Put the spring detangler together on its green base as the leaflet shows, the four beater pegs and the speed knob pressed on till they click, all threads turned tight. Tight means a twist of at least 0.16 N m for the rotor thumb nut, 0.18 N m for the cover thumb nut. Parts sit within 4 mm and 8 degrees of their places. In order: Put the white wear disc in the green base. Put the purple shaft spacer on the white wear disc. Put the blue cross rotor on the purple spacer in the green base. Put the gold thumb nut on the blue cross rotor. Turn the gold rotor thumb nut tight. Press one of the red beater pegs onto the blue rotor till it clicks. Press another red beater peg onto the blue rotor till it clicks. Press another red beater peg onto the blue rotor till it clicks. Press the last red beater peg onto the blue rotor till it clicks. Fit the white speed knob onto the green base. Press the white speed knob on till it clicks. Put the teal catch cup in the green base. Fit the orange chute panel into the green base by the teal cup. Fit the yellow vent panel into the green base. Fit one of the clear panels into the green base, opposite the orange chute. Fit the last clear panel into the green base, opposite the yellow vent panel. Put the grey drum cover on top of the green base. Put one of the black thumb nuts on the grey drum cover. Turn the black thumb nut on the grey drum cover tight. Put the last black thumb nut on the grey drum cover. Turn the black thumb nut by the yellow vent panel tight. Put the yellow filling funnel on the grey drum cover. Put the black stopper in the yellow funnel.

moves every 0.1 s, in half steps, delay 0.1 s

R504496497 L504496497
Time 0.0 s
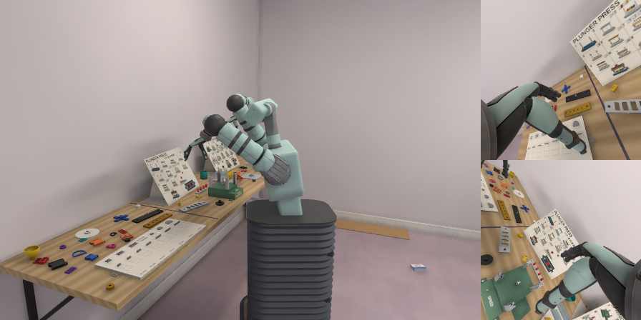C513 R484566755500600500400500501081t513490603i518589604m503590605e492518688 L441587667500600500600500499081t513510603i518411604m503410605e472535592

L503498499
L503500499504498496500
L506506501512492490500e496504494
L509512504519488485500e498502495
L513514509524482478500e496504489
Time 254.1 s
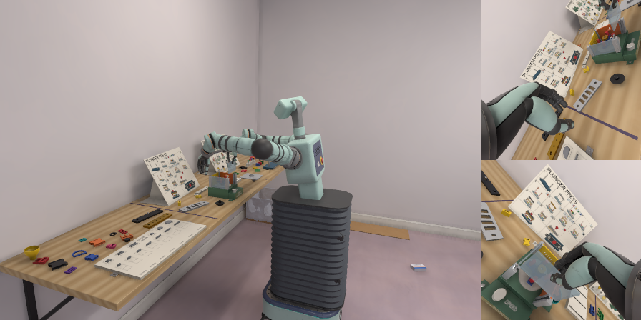C513 R485611749497600501408496539000t513533604i520545606m505545605e536588806 L452603659500600500562501422023t512478605i520443605m506443605e521560592

R496522503
R499516502
R502508501
hold
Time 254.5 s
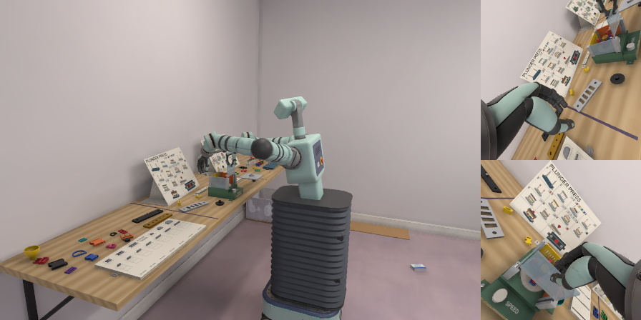C513 R484616749497600501407497538000t513533604i520545606m505545605e537593806 L451603659500600500562500422023t512478605i520443605m506443605e521560592

Rt500510497i498494498
hold
hold
hold
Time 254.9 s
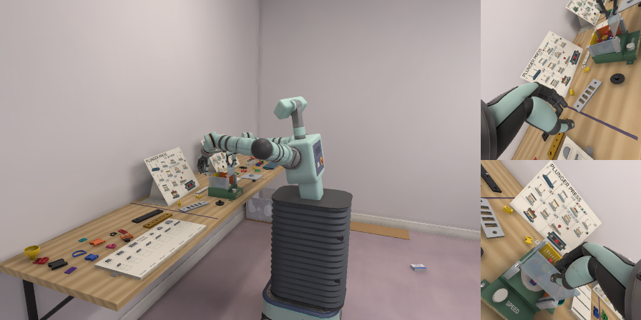C513 R484616749497600501407497538000t512533604i519545606m505545605e537593806 L452603659500600500562500422023t512478605i520443605m506443605e521560592

R502498501
R502502501e500516496
R504504500
R504506500
R504506502
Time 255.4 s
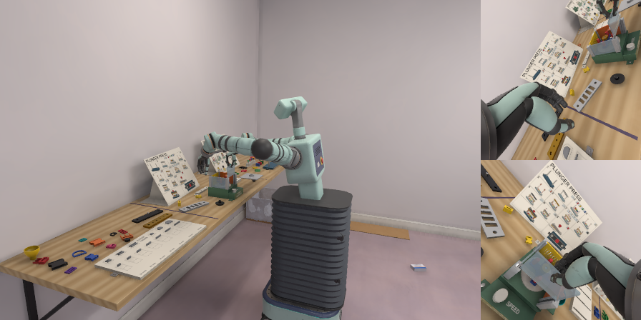C513 R483617749497600501407497538000t512533604i519545606m505545605e537595806 L452603659500600500562500422023t512478605i520443605m506443605e521560592

R502504501
hold
hold
hold
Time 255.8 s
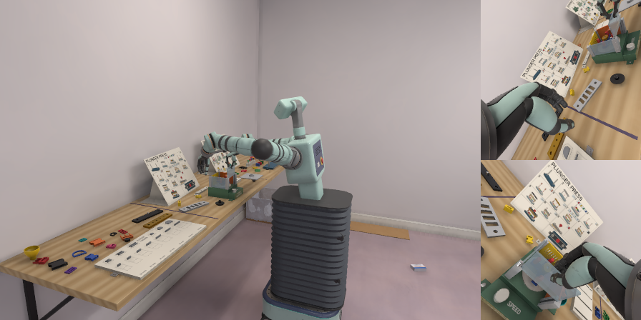C513 R483619749497600501407497538000t512533604i519545606m505545605e537596805 L452603659500600500562501422023t512478605i520443605m506443605e521560592

R505486503
R505476503
R504482502
hold
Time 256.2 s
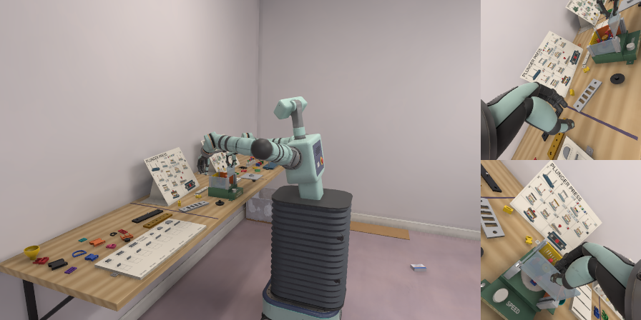C513 R484616749497600501408497538000t512533604i519545606m505545605e537594806 L452603659500600500562500422023t512478605i520443605m506443605e521560592

hold
hold
R504498502496500503500
R504498502494500504500
R504498502
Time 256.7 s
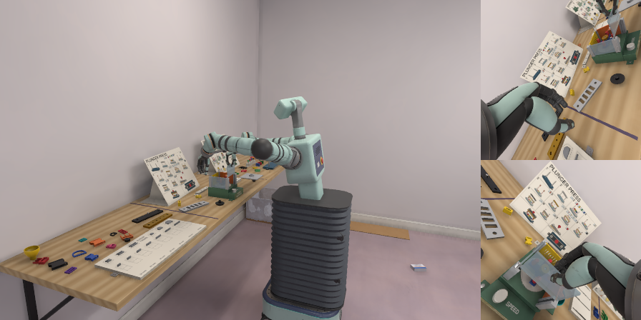C513 R484616749496600500408496538000t512533604i519545606m505545605e537594806 L451603659500600500562501422023t512478605i520443605m506443605e521560592

hold
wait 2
R502498501
R502500501
R504502502
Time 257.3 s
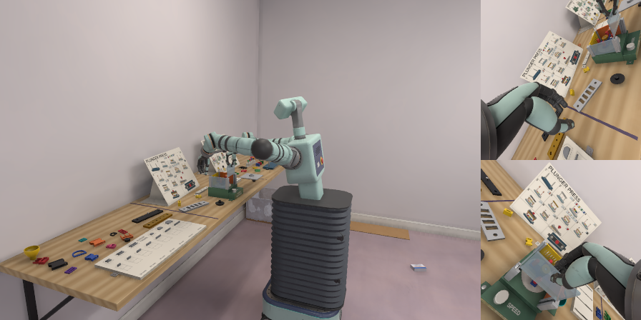C513 R483616749495600499408496538000t512533604i519545606m505545605e537595806 L452603659500600500562501422023t512478605i520443605m506443605e521560592

R504504500
R504506500
R504506502
R502502501
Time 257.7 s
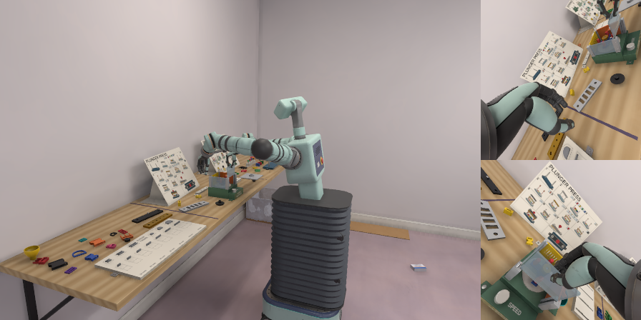C513 R484618749495600499408496538000t512533604i519545606m505545605e538597806 L452603659500600500562500422023t512478605i520443605m506443605e521560592

hold
hold
hold
R504512500
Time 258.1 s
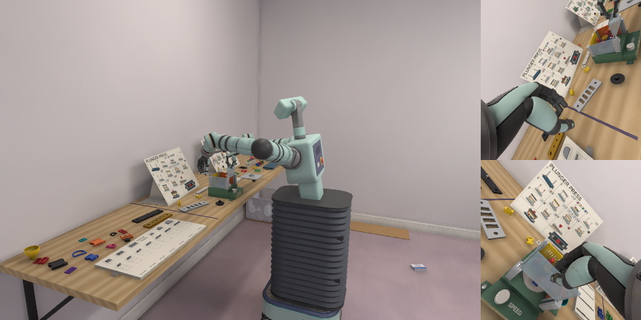C513 R483619749495600498408496538000t512533604i519545606m505545605e538597806 L452603659500600500562500422023t512478605i520443605m506443605e521560592

R506530501
R505536503e508542497
R504536502e509542496
R504538500
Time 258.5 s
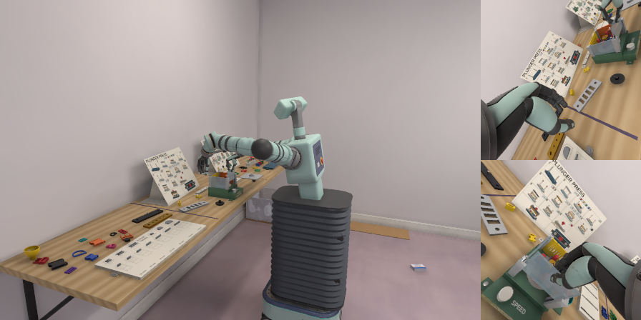C513 R484625749495600498408496538000t512532604i519545606m505544605e539602806 L452603659500600500562500422023t512478605i520443605m506443605e521560592

R504538500
R504534502
R504524502
R504512502
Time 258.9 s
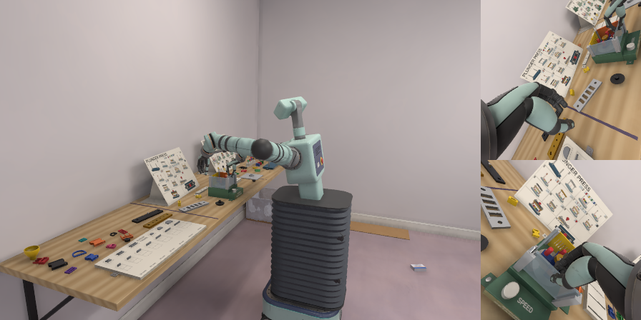C513 R484634749496600498408496538000t512532604i519544606m505544605e542610806 L452603659500600500562500422023t512478605i520443605m506443605e521560592

R504502502
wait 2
Rt501508497i500496498m500496498
Rt500503499i500499499m500499499
Rt500499500i500501500m500501500
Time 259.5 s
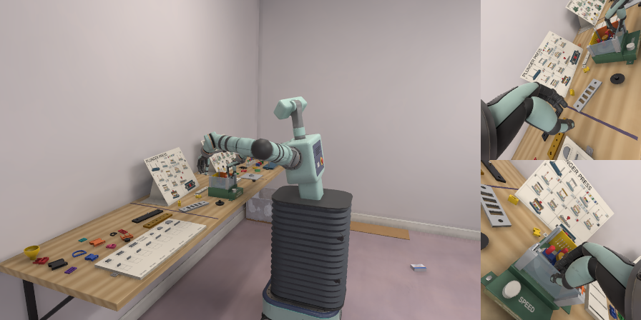C513 R484635749495600499408496538000t512532604i520545605m505544605e542610806 L452603659500600500562500422023t512478605i520443605m506443605e521560592

Rt500499500m500501500
Rt500498500i500502500m500502500
Rt500498500i500502500m500503500
Rt500494500i499507500m500506500
Rt500494500i500507500m500507500
Rt500496500
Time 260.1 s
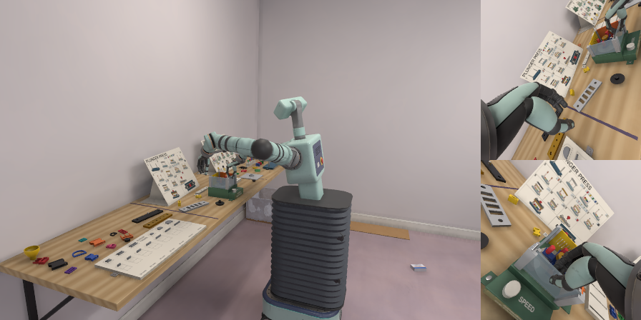C513 R484635750495600498408496538010t512527605i519550606m505550605e542610806 L452603659500600500562500422023t512478605i520443605m506443605e521560592

hold
R503492499
R503474499
R503454504
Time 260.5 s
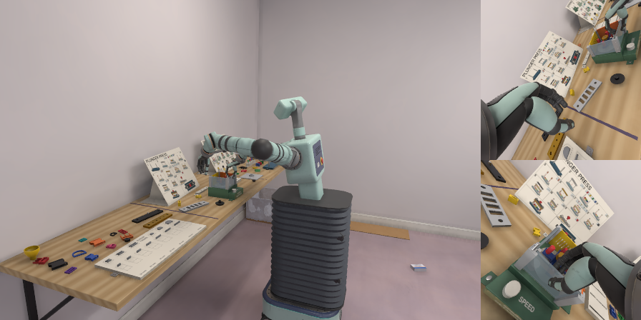C513 R484634749496600498408497538016t512525605i520554606m505554605e541609806 L452603659500600500562500422023t512478605i520443605m506443605e521560592

R506440514500504500500
R513440529500508500500t500498500i500502500m500502500
R520462546500512500500t500492500i500508500m500508500
R524488563501518498500t500487500i500513500m500513500e530488539
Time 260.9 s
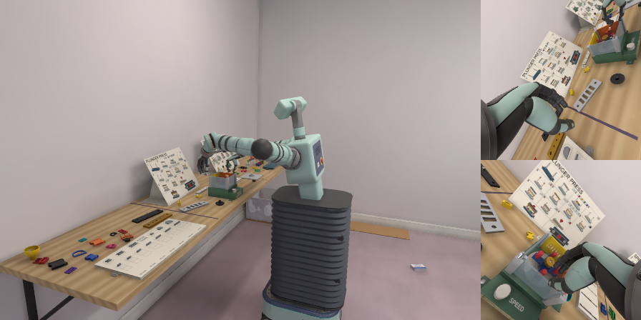C513 R485624752495600499409496541017t512525605i520554606m505554605e540601809 L451603659500600500562501422023t512478605i520443605m506443605e521560592

R529506581501522498500t500484500i500516500m500516500e543500548
R534518593501526498500m500511500e556504554
R536522598501528498500e560506554
R535522600501528498500e565506550
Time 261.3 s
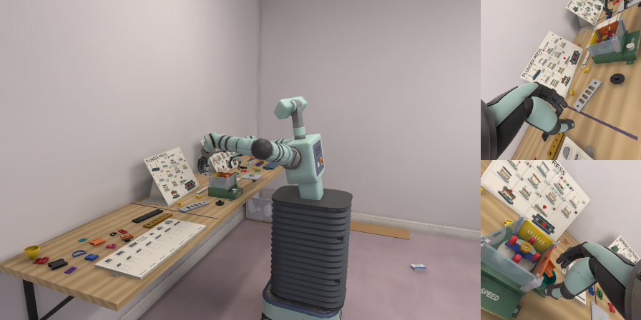C513 R491624769496600499416497555048t512510605i520570606m505570605e550600819 L452603659500600500562500422023t512478605i520443605m506443605e521560592

R535524600501528498500e567506545
R535522600501528498500e569504541
R536522598501528498500e570506535
R535522600501528498500
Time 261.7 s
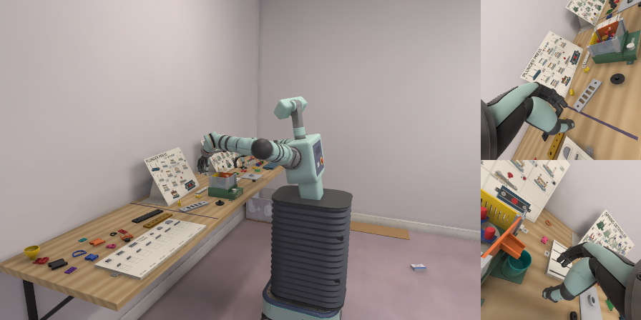C513 R498630791497600500430498571052t512507605i520572606m505571605e565601830 L452603659500600500562501422023t512478605i520443605m506443605e521560592

R535522600501528498500
R535524600501528498500
R535522600501528498500
R536522598500528500500
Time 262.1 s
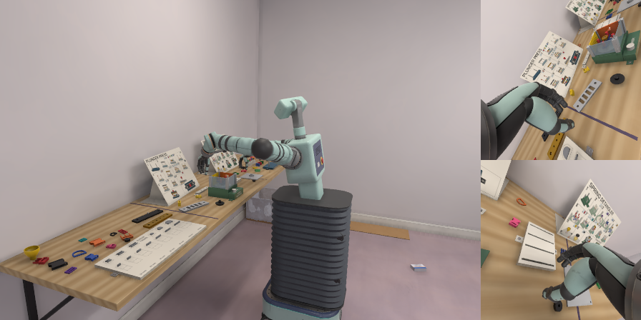C513 R506636813498600500446499584052t512507605i520572606m505571605e581600836 L452603659500600500562501422023t512478605i520443605m506443605e521559592

R536522598500528500500
R535522600501528498500
R535522600501528498500
R534522597501528498500
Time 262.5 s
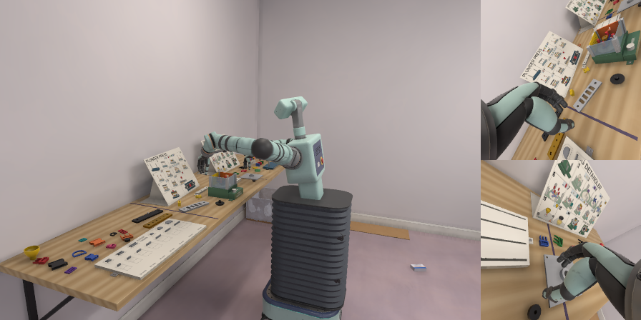C513 R513641835499600500465500594052t512507605i520572606m505571605e593598839 L452603659500600500562501422023t512478605i520443605m506443605e521559592

R532518585500524500500e520504501
R525514571502520501500
R521512553503516499500
R514506536502510501500
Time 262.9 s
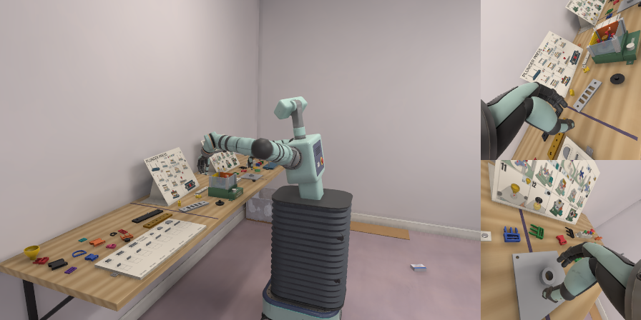C513 R519646854500600500483500599052t512507605i520572606m505571605e599598840 L452603659500600500562500422023t512478605i520443605m506443605e521560592

R507500517500504500500
R503498504500502500500
R503498499
hold
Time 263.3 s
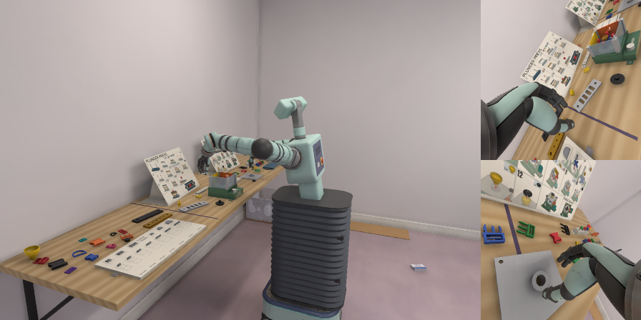C513 R521647859500600500488500599052t512507605i520572606m505571605e599598840 L452603659500600500562500422023t512478605i520443605m506443605e521560592

R501500498
R501514498
R501532498
R503546499
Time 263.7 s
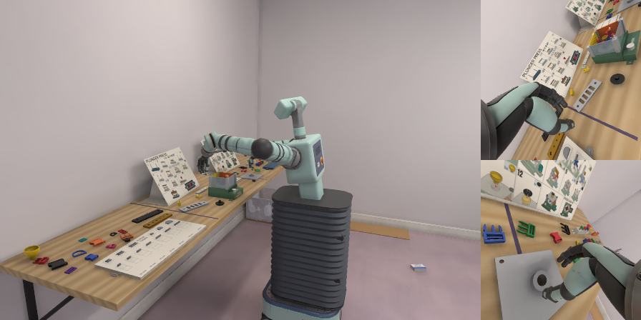C513 R521650859500600500488500599052t512507605i520572606m505571605e599600839 L452603659500600500562500422023t512478605i520443605m506443605e521560592

R501550498
R501540498
R503528499
R503512499
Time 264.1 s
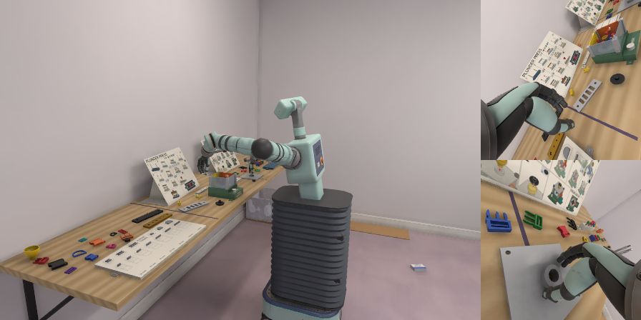C513 R521659859500600500488500599052t512507605i520572606m505571605e599604838 L452603659500600500562500422023t512478605i520443605m506443605e521560592

hold
hold
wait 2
Rt501506500i500496500m500495500
hold
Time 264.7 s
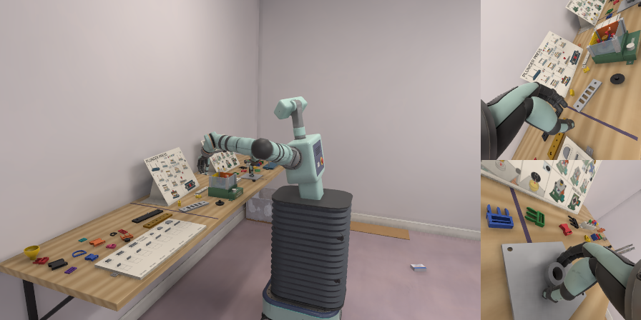C513 R521661859500600500488500599051t512508605i520571606m505571605e599605838 L452603659500600500562500422023t512478605i520443605m506443605e521560592

Ri500496500m500495500
Rt500505500i500495500m500495500
Ri500495500m500495500
Rt500504500i500495500m500495500
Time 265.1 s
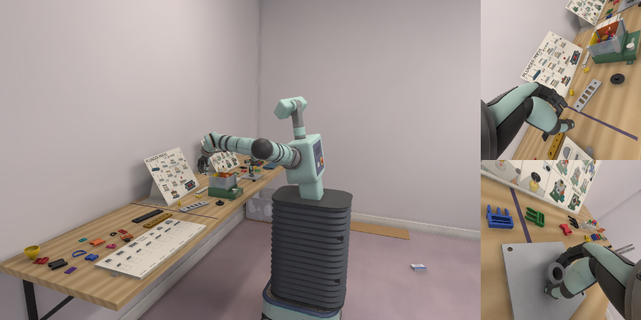C513 R521661859500600500488500599039t513514605i520566606m505565605e599605838 L452603659500600500562500422023t512478605i520443605m506443605e521560592

Rt500504500i500495500m500495500
Rt500504500i500499500m500499500
Rt500503499i500498499m500498499
Rt500510498i500495499m500495498
Rt501515496i499491498m500492497
Rt501516497
Ri499491499m500491498
Rt501516497
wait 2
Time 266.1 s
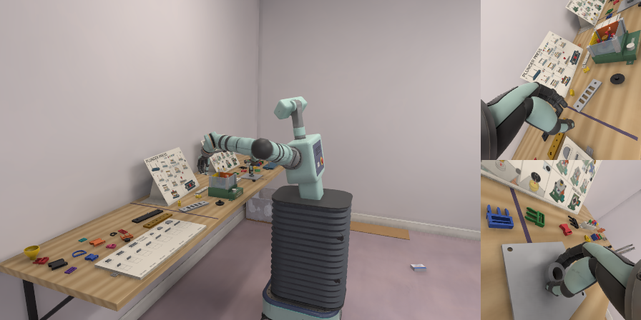C513 R521661859500600500488500599032t513517605i520562606m505561605e599605838 L452603659500600500562500422023t512478605i520443605m506443605e521560592

hold
R503484499
R503466499
R500444500
R500430496500498500500
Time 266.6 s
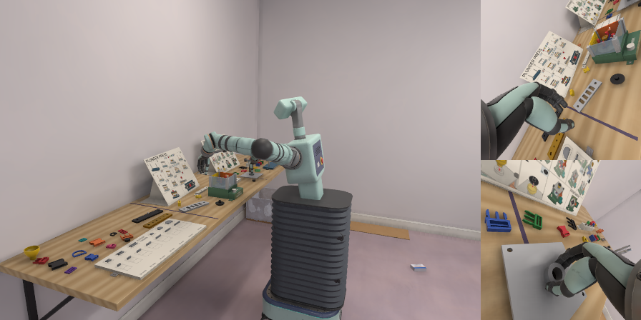C513 R521655859500600500488500599032t513517605i520561606m505561606e599602839 L452603659500600500562500422023t512478605i520443605m506443605e521560592

R496426485501494498500
R488430474500488500500
R479446456500480500500
R474462440500474500500
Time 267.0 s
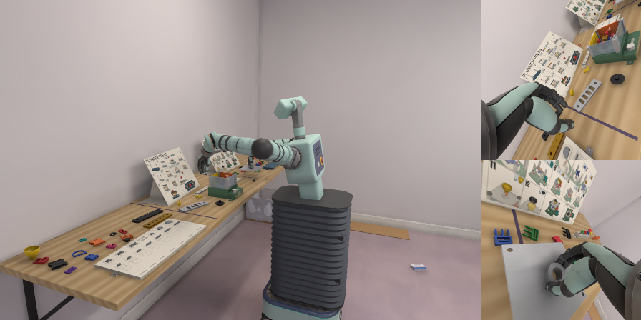C513 R519643855500600500481500598032t513517605i520561606m505561606e599597840 L452603659500600500562500422023t512478605i520443605m506443605e521560592

R468468426500468500500
R463470417500464500500
R461470416500464500500
R463470417498464499500
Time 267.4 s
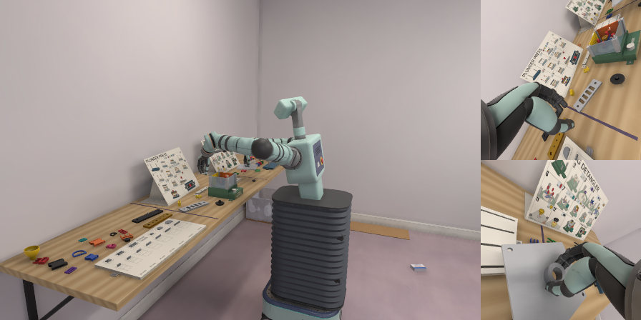C513 R511637839500600501458499591032t513517605i520561606m505561606e594597839 L452603659500600500562500422023t512478605i520443605m506443605e521560592

R464470415498464499500
R462468414499462502500
R461468416499462502500
R463470417500464500500
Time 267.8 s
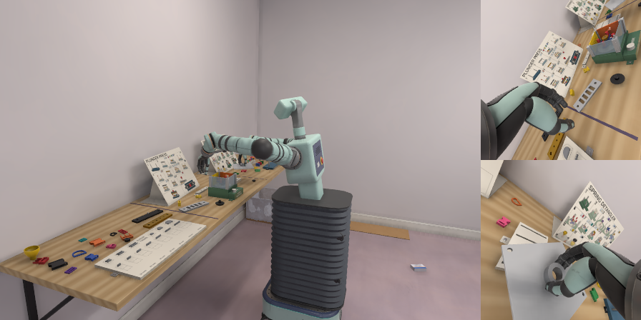C513 R502631820500600501434499575032t513517605i520561606m505561606e585598838 L452603659500600500562500422023t512478605i520443605m506443605e521560592

R463470417498464499500
R463470417497462501500
R463470417499462502500
R463470417500464500500
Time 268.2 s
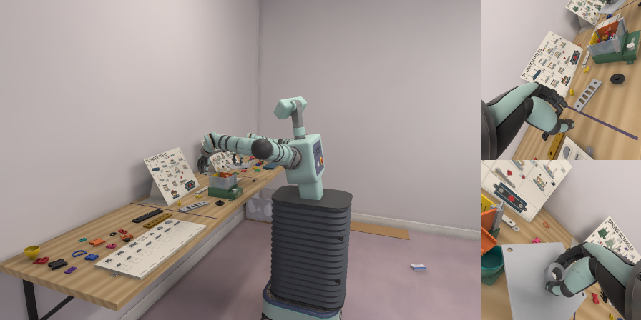C513 R494625802500600501416500554032t513517605i520561606m505561606e573599834 L452603659500600500562500422023t512478605i520443605m506443605e521560592

R463468417500464500500e438510467
R465468418499464502500
R465470418497464501500
R463470417497462501500
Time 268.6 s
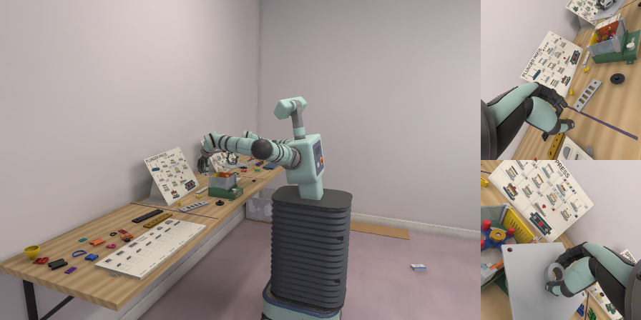C513 R485619784500600501404500529032t513517605i520561606m505561606e560600827 L451603659500600500562500422023t512478605i520443605m506443605e521560592

R463470417499464502500
R466470420499464502500
R468476426499466502500
R472486435499470502500e461510452
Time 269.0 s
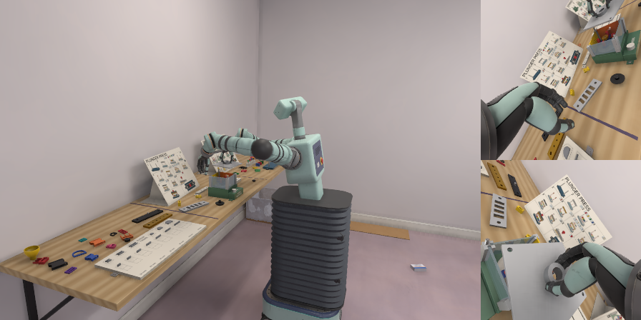C513 R476614765500600501400500501032t513517605i520561606m505561606e547599818 L451603659500600500562500422023t512478605i520443605m506443605e521560592

R478510449499478502500
R486534464497484501500
R494538481
R499530497499498502500
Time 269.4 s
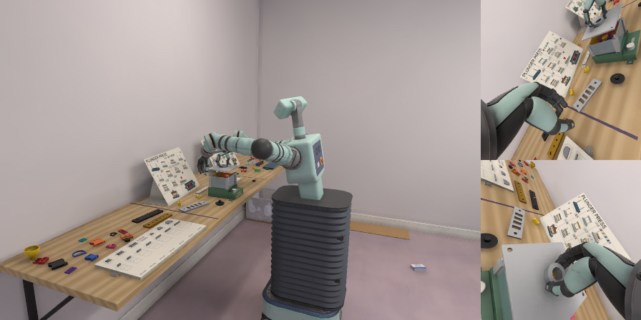C513 R472619755500600500401501485032t513517605i520561606m505561606e541603809 L452603659500600500562500422023t512478605i520443605m506443605e521559592

R504514502
hold
R504496502
hold
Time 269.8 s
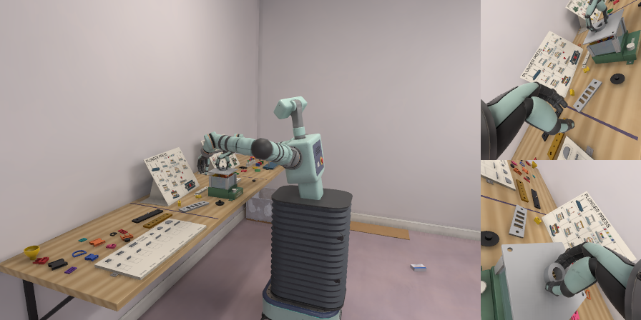C513 R471622755500600500401500485032t513517605i520561606m505561606e542606809 L452603659500600500562500422023t512478605i520443605m506443605e521559592

hold
hold
hold
R504494502
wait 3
R502496501497500501500
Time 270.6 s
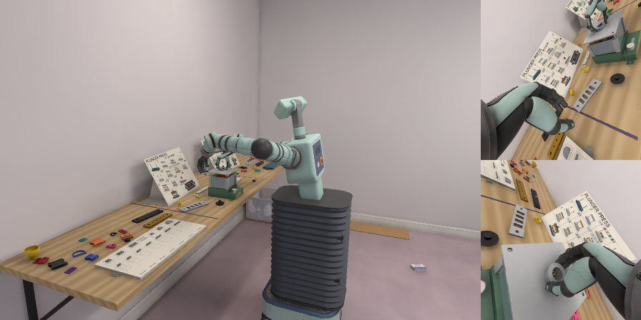C513 R471622755500600500401500485032t513517605i520561606m505561606e542606809 L452603659500600500562500422023t512478605i520443605m506443605e521559592

R501498503497498501500t502516496i498492498
R503500504
R504500502
R503500499
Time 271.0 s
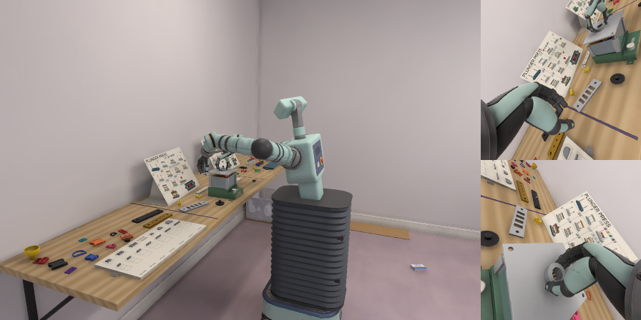C513 R471623755499600499401499484032t514517605i520561605m505561606e543607809 L451603659500600500562500422023t512478605i520443605m506443605e521559592

R503502499
R504504502
R504506502
R504508502
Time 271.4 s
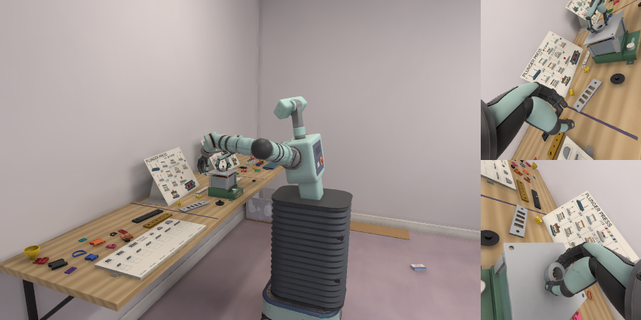C513 R471624755499600499401499484031t514517604i520562605m505561605e543608809 L452603659500600500562501422023t512478605i520443605m506443605e521559592

R504494502
hold
hold
hold
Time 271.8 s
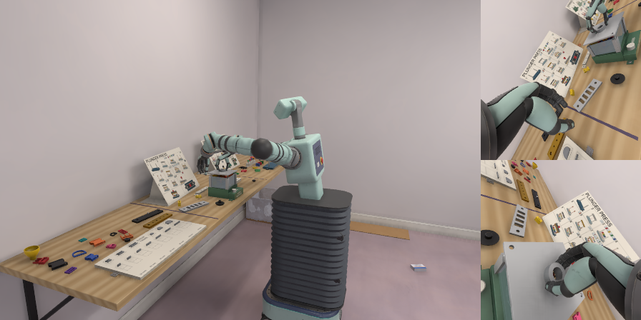C513 R471624755500600499401499484032t514517604i520562605m505561606e543608809 L451603659500600500562500422023t512478605i520443605m506443605e521559592

hold
hold
R504488500
R504482500t500516496m500491497
R504484500
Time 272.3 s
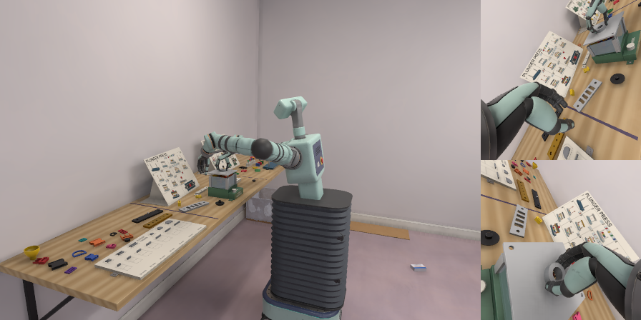C513 R471624755499600499401499484032t514517604i520562605m505561606e543607809 L451603659500600500562500422023t512478605i520443605m506443605e521559592

hold
R502494501
hold
hold
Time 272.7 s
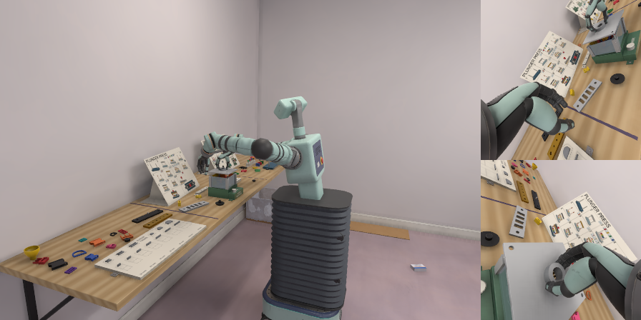C513 R471622755500600499401499484032t513517604i520562605m505561606e543606809 L452603659500600500562501422023t512478605i520443605m506443605e521559592

R504496500502498501500
R504498500504496502500
R504498500504498502500
R503498499
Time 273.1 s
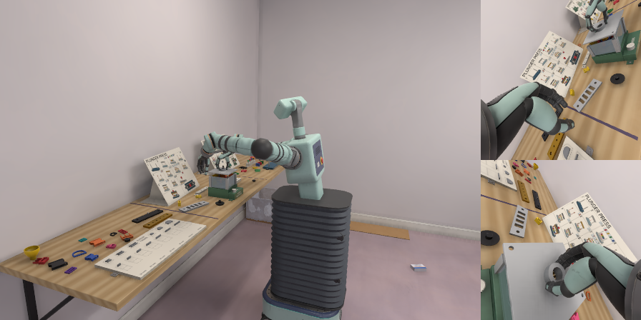C513 R471623755499600500401499483032t513517604i520562605m505561606e543607809 L451603659500600500562500422023t512478605i520443605m506443605e521559592

R502500501
R504504502
R504506502
R504504502
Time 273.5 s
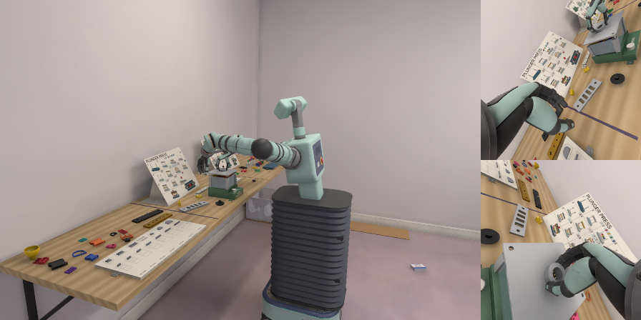C513 R471624755499600501401499483032t513517604i520562605m505561606e543607809 L451603659500600500562500422023t512478605i520443605m506443605e521559592

R504504502
R503504499
R503504499
R504504502
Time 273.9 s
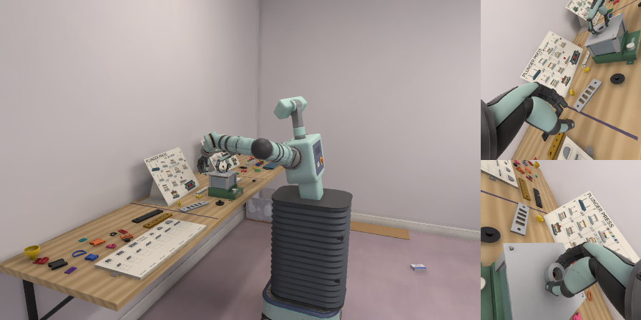C513 R471626755499600501401499483032t513517604i520562605m505561606e544609809 L452603659500600500562500422023t512478605i520443605m506443605e521559592

R504504502
R504504502
hold
hold
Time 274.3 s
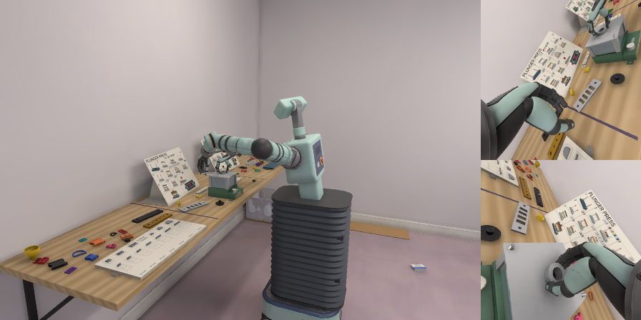C513 R471628755499600501401499483032t513517604i520562605m505561606e544610809 L451603659500600500562500422023t512478605i520443605m506443605e521559592

hold
R503498499t500508499i500496500m500495499
Rt500501500i500500501m500499500
Rt500499500i500501500m500501500
Rt500499500i500502500m500502500
Rt500498500i500502500m500502500
Rt500497500i500503500m500503500
Rt500492500i500507500m500508500
Rt500494500
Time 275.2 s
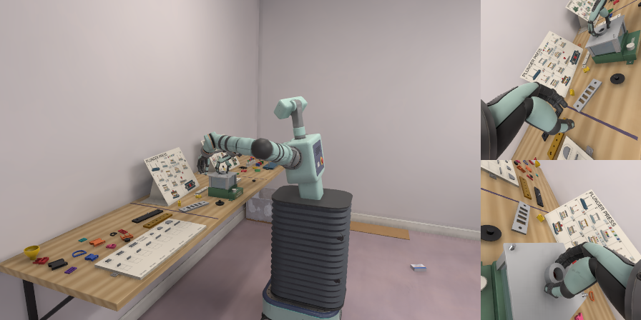C513 R471629755499600501401499483039t513514605i520565606m505565606e544610809 L452603659500600500562500422023t512478605i520443605m506443605e521559592

hold
hold
R504484502
R504462502
